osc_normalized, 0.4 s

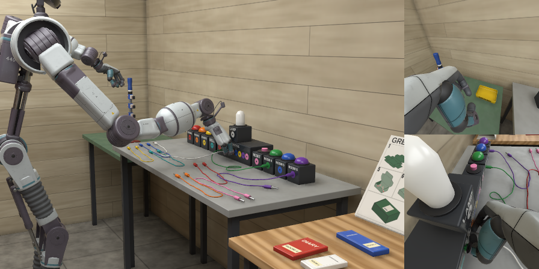R 862 -280 37, 47 38 -80, -1 -90 -44, 0, tips 23 46 133, 27 73 135, 9 56 79. L 585 526 303, 31 -35 -88, -76 -65 -1, 10, tips 25 -36 133, 26 -80 136, 8 -54 93. Base. Camera -348 -2400 553, 44 88 -17, 89 -45 -1

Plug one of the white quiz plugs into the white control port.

[-0.019, 0.001, 0.002, 0.000, 0.000, 0.000, 1.00, -0.030, -0.132, 0.080, -0.027, 0.122, 0.080, 0.000, 0.000, 0.000, 0.000, 0.000, 0.000, 0.000, 0.000, 0.000, 0.83, 0.000, 0.000, 0.000, 0.000, 0.000, 0.000, 0.000, 0.000, 0.000, 0.002, 0.000, 0.001]
